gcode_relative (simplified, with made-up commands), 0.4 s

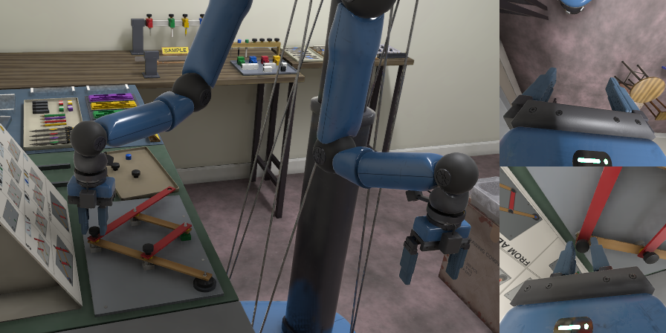R 557 -57 870, 0 0 -100, -83 55 0, 30. L 80 498 938, 0 0 -100, -94 34 0, 94. Base. Camera 925 1015 1604, -53 -72 -45, -82 56 7

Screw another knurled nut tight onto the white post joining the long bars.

T1 G91 G1 X0.2 Y-0.3 Z0.1 A0.1 B0.1 C48.1 S30.5
